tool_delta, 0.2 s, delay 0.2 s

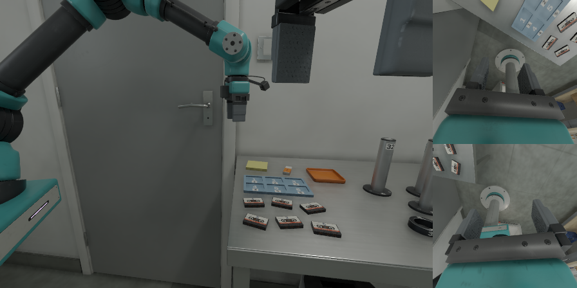R 88 -20 161, 0 100 0, 25 0 -97, 94. L 61 77 633, 0 100 0, 18 0 -98, 56. Camera 280, 0 26 97, 100 0 0

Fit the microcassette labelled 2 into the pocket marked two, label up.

R500500500 L516593538500500504500
